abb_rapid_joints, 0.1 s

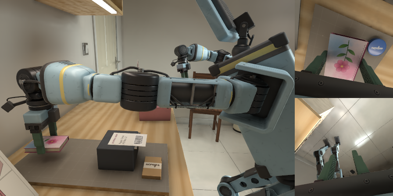R joints 135 52 -91 98 111 -108 49, 473 -297 991, -25 1 -97, -1 -100 -1, 41. L joints 130 52 -101 37 98 -92 21, 588 601 921, 0 -2 -100, 58 -81 1, 76. Torso joints 354. Base. Camera 43 860 1228, 52 -81 -29, -84 -54 1
T_ROB_R: MoveAbsJ [135.1,52.4,-91.2,97.9,111.2,-108.0,49.2], vmax, fine, tool0;
T_ROB_R: g_MoveTo 40.5;
T_ROB_L: MoveAbsJ [129.9,51.9,-101.2,37.5,97.5,-92.2,20.9], vmax, fine, tool0;
T_ROB_L: g_MoveTo 76.2;
Set_torso [354.0];
Set_base [0.0,0.0,0.0];

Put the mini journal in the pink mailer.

T_ROB_L: MoveAbsJ [132.5,56.1,-100.9,48.0,96.6,-93.6,27.2], vmax, fine, tool0;
T_ROB_L: g_MoveTo 73.5;
Set_base [0.1,-0.1,0.0];
